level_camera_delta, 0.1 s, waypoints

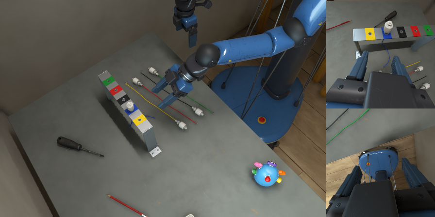R 19 913 838, 0 100 0, -46 0 89, 94. L -82 879 533, -72 65 -25, -33 0 94, 56. Camera 1094, -7 87 48, 100 8 0

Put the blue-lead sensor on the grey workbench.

R500500500 L440500492485502545500
